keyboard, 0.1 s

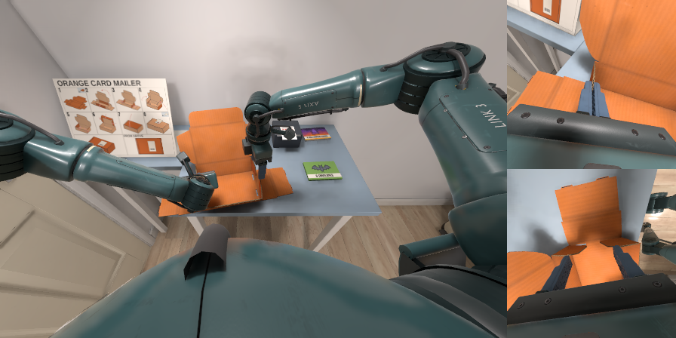R 15 412 376, 1 100 5, 25 4 -97, 73. L -194 455 366, -31 60 74, 94 8 34, 2. Base. Head -11 49. Camera 515, 0 75 66, 100 0 0

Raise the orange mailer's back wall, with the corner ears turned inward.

L> d1 s1 x2
